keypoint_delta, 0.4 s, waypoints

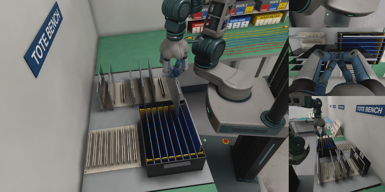R 83 514 646, 0 100 1, -62 0 -78, 9, tips 0 -14 155, 14 0 156, 0 14 156, -14 0 156. Base. Camera 795, -5 70 71, 100 7 0

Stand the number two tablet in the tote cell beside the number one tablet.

R536512354494500491506500505t500521487i468499476m500467475r532499476 B500500500
